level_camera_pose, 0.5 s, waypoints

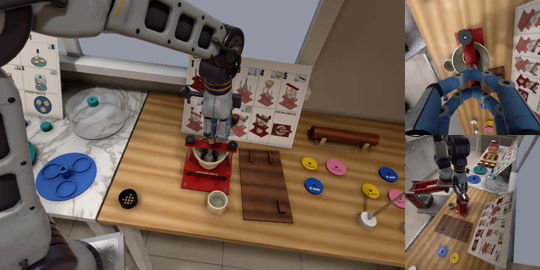R 75 484 433, 12 99 -3, 27 -1 96, 0, tips 19 -7 145, 18 4 145, -18 4 146, -18 -7 146. Base. Camera 708, 5 75 66, 100 -7 0
R519621358512599497527499596000t500500500i500500500m500500500r500500500 B500500500

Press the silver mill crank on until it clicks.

R518622358512599497527500596000t500498502i500501502m500501502r500500501
